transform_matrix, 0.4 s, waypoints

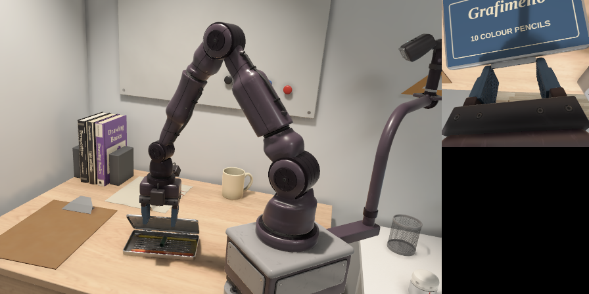R 278 177 889, 0 0 -100, -51 -86 0, 60. Camera -545 471 1366, 83 -46 -31, -47 -88 6
matrix: 0.859 -0.512 -0.003 0.278 -0.512 -0.859 0.004 0.177 -0.005 -0.001 -1.000 0.889; gripper: 0.060

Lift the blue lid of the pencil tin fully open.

matrix: 0.859 -0.512 -0.002 0.289 -0.512 -0.859 0.002 0.171 -0.003 0.000 -1.000 0.901; gripper: 0.058
